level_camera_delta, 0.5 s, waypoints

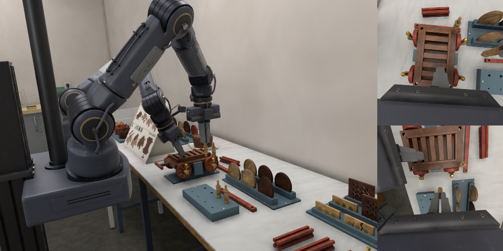R 37 273 1070, 0 100 0, 91 0 42, 5. L -53 337 1140, 37 91 17, 42 0 -91, 0. Base. Camera 440, -2 20 98, 100 8 0

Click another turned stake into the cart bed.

R496495631500500500495 L500504500500500500501 B500500500
